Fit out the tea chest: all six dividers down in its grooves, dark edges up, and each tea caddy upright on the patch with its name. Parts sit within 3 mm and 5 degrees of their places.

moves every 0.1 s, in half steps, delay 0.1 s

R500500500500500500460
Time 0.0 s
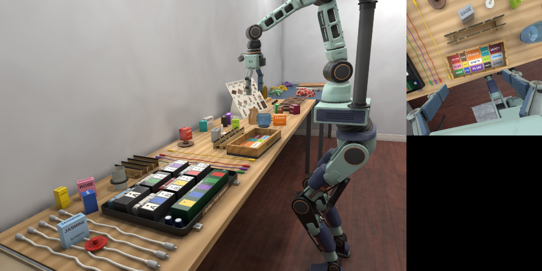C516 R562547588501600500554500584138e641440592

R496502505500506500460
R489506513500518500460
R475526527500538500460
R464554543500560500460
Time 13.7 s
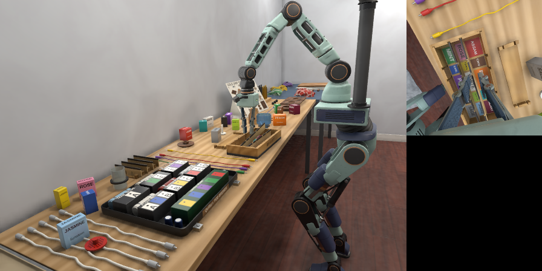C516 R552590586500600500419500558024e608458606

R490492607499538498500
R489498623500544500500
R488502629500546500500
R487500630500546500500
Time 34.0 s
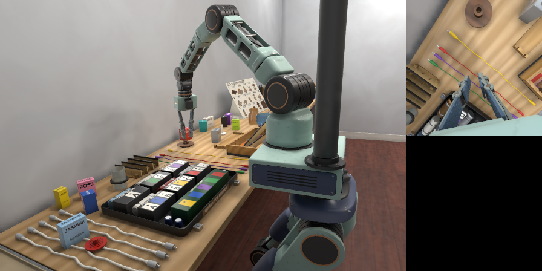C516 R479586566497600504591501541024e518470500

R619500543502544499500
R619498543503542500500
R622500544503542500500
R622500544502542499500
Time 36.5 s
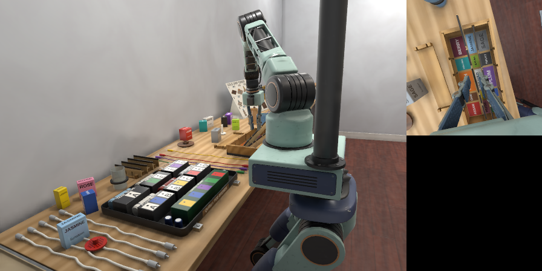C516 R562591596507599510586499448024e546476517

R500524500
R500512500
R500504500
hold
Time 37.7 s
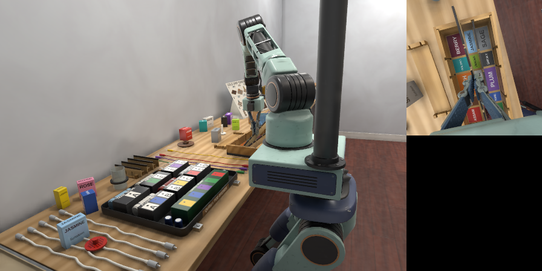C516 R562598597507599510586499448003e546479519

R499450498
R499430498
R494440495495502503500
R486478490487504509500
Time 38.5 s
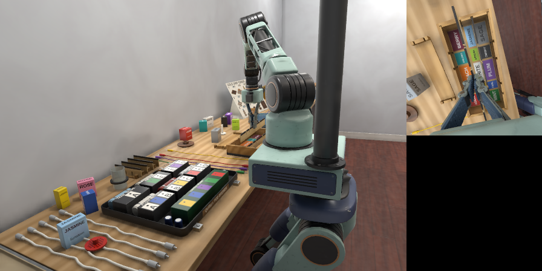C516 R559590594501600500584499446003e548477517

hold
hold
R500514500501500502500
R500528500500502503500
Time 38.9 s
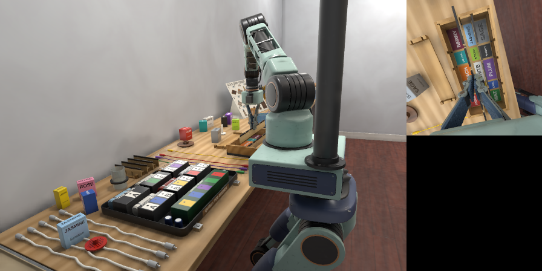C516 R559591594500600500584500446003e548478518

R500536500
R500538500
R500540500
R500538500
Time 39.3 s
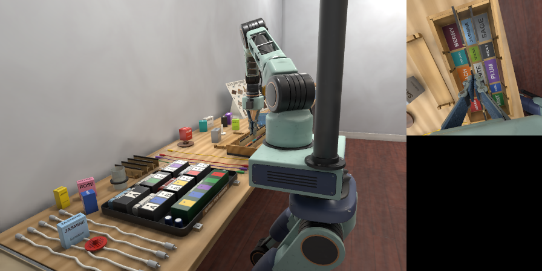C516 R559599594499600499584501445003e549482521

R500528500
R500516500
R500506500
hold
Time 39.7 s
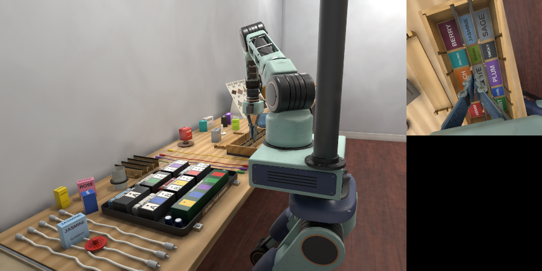C516 R559604594499600500584501445003e549485523

hold
R500506500500500500510
hold
hold
hold
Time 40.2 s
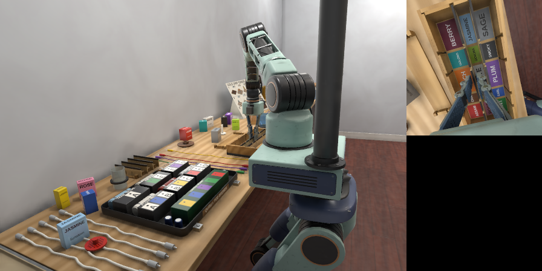C516 R559605594499600500584501445016e549485523

R500490500
R500474500
R496450498500498500508
R487428495500494500500
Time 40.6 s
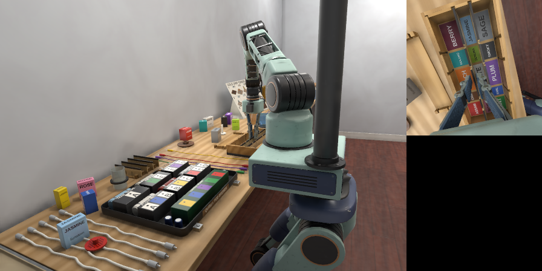C516 R559601594499600500584501445016e549484522

R466432487500488500500
R438460478500478500500
R409484469499468498500
R391496460499460498500
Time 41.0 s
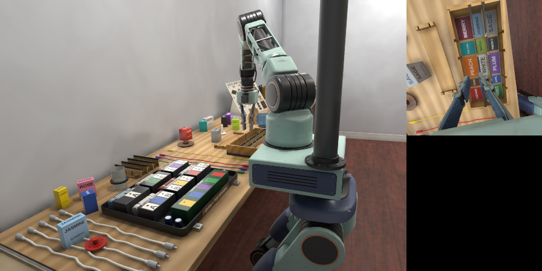C516 R549589591499600500590501456024e546475516

R380500455500458500500
R378502456500456500500
R379500458498456501500
R379500458500456500500
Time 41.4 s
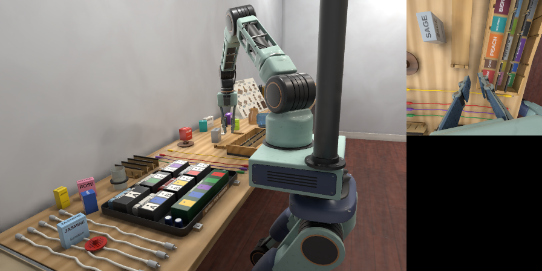C516 R523589582500600500599500487024e536471510

R378500456500456500500
R377500455500456500500
R381500457500458500500
R378500456498458501500
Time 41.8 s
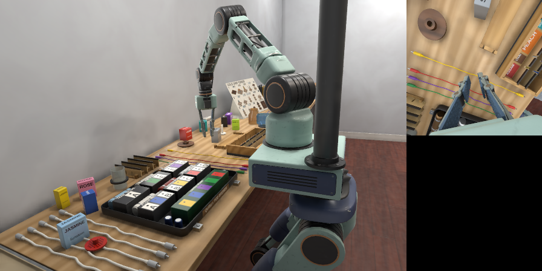C516 R497589572500600500598500521024e526471505

R381500457500458500500
R378502456500456500500
R378500456500456500500
R381500457500458500500
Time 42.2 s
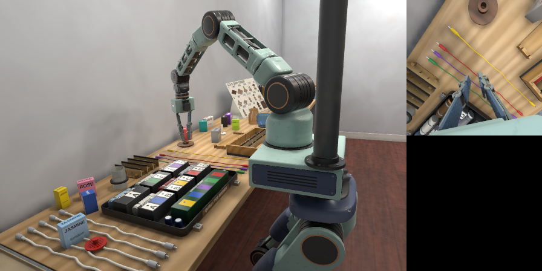C516 R470589563500600500586500551024e515474502

R380500455501458502500
R378500456501456502500
R384504457498458501500
R393512460498460501500
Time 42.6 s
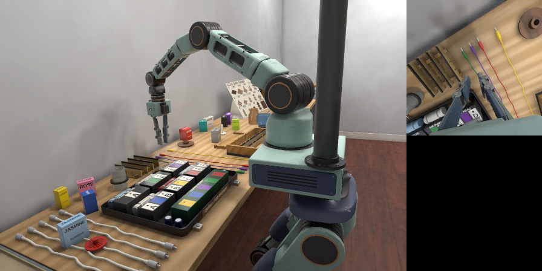C516 R444589554501600500565500576024e504482499

R414522468501468502500
R441530478501480502500
R471526491501490502500
R490514497
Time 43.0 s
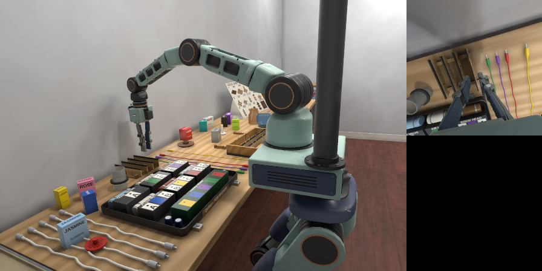C516 R428593548501600500549500587024e494495498

hold
hold
hold
hold
R498514501
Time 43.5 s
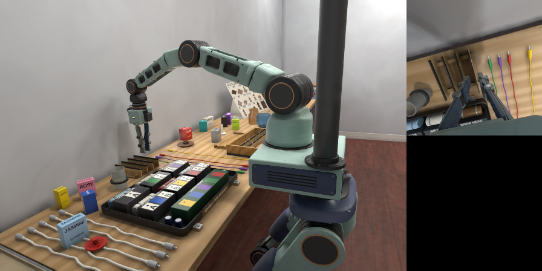C516 R427595548500600500547500588024e494497498

R500528503
R501540502
R500540500
R500536500
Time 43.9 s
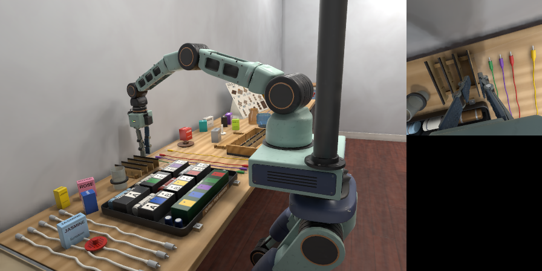C516 R427600548500600500547500588024e493499498

R500524500500500500476
R502514499
R500504500
hold
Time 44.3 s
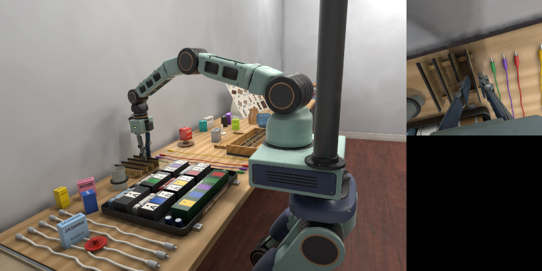C516 R427606548500600500547500588024e492503499

hold
hold
hold
hold
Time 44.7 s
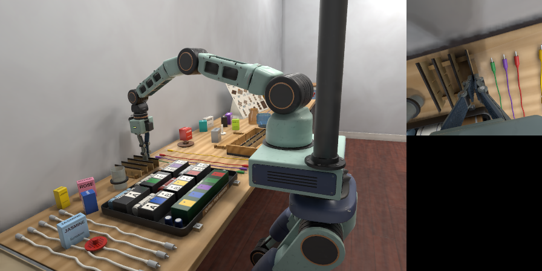C516 R427606548500600500547500588004e492503499

R500496500
R500484500
R500464500
R500432500
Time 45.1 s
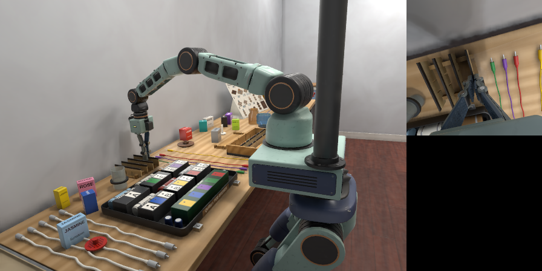C516 R427604548500600500547500588003e492502499

R504408502
R520410508
R542432517
R571466531
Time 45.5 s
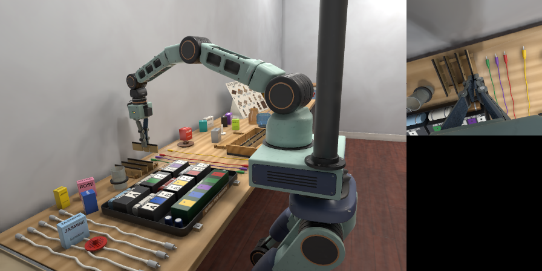C516 R429587549500600500547500588003e496492497

R593488542498502501500
R611498549
R618498551499502498500
R619500550
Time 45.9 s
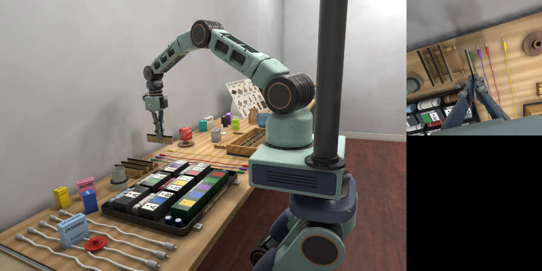C516 R448583557499600500548501588003e507480500

R619502550500502497500
R620500552
R620500552500502500500
R619500550500502500500e563486524
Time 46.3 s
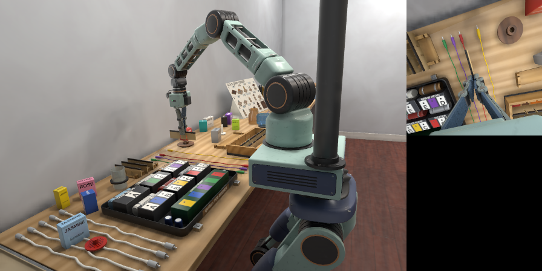C516 R471583566500600500549500587003e520473504

R618500551499502498500e562492525
R618500551500502497500
R619500553
R619500550500502500500
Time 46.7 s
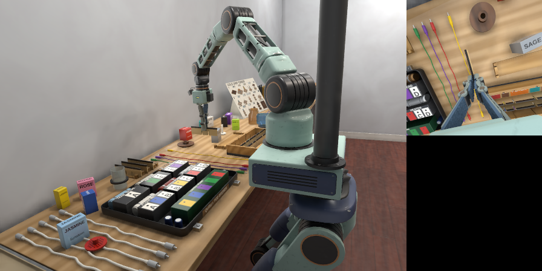C516 R500583579500600500550501586003e533471509

R619500550500504500500
R618500551
R620500552
R620500552502502499500
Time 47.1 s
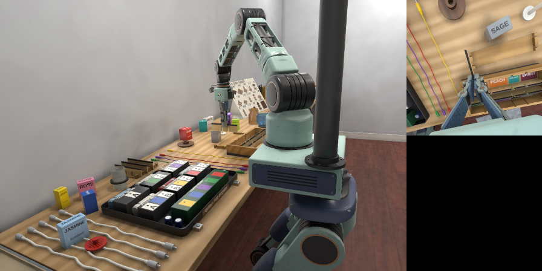C516 R526583590499600500552501585003e546473514

R620500552
R618500551500502497500
R619502550
R608514546500502500500
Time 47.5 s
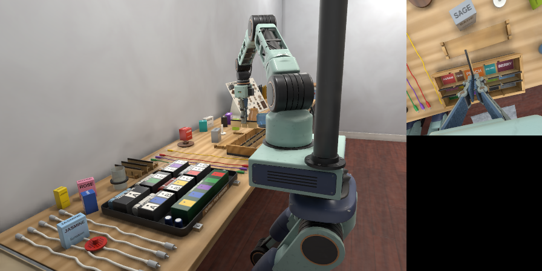C516 R552583601500600500553500585003e557479520

R598526541
R568538530502502499500
R540536518
R519522509
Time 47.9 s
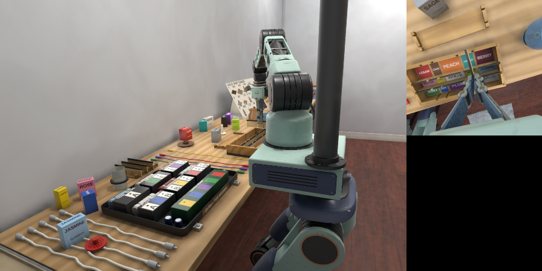C516 R572588609499600499554501584003e567491526

hold
hold
hold
hold
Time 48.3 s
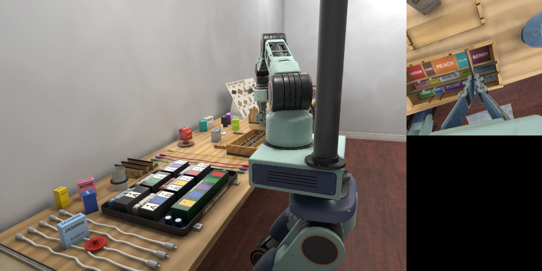C516 R575591610500600500554500584003e568494527

R496514501498500501500
R493526500498502501500
R494536499498502501500
R499538498
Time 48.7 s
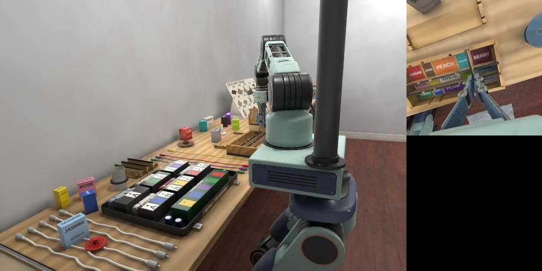C516 R574593610500600499555501584003e568496528

R499544498
R499540498
R499528498
R499518498500500500510
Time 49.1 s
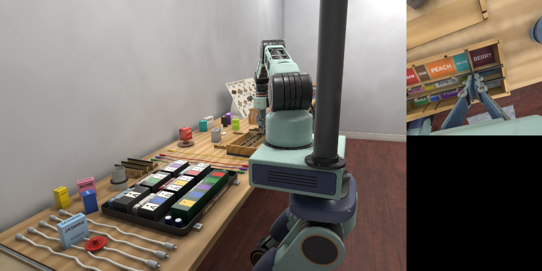C516 R574602610500600499555501584003e568500529

hold
hold
R500500500
R500498500
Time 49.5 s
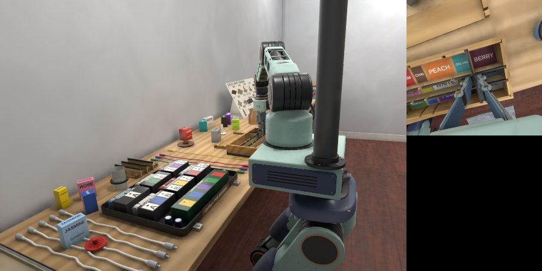C516 R574604610500600499555501584016e568501530

R500482500
R500462500500500500508
R492438496
R479424491
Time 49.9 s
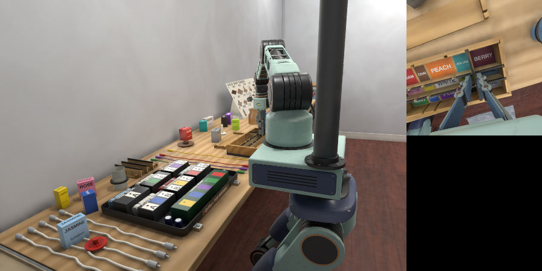C516 R574600610500600499555501584019e568499529

R451442479
R425472467498498501500
R401492457
R390498448500498500500
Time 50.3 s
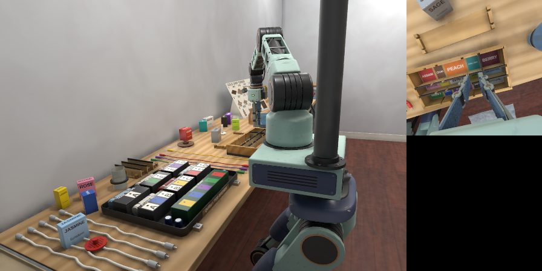C516 R564589606499600499554501584024e563487524

R382500444
R381500447500498500500
R381500447
R383500446498498501500
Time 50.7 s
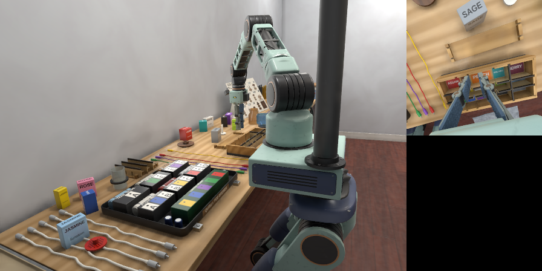C516 R539588594500600500553500585024e551477518

R383498446
R384500447498498501500
R383500446500498500500
R383500446500498500500
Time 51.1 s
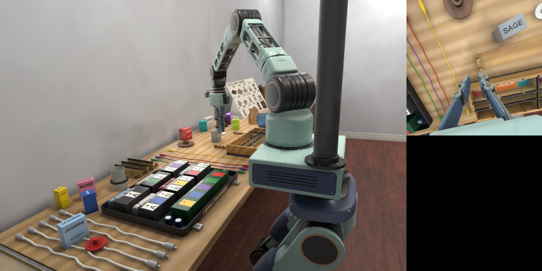C516 R513588583500600499552501585024e539473513

R380500445
R381500447500498503500
R381500447
R383500446500498500500
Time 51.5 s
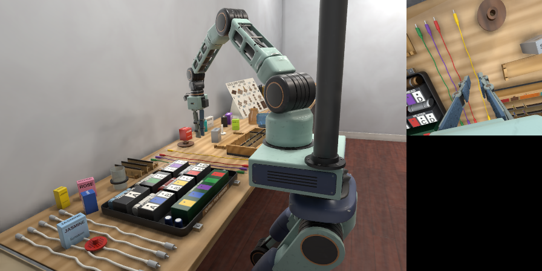C516 R487588571500600499551501586024e526473507

R385500445500496500500
R385500445
R384500447
R383502446
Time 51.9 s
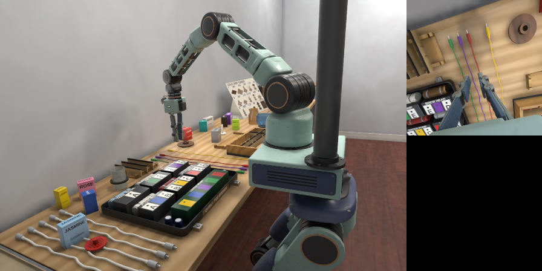C516 R462588559500600500549500587024e513476502

R381500447501498502500
R383500446501496502500
R394508450
R405518457
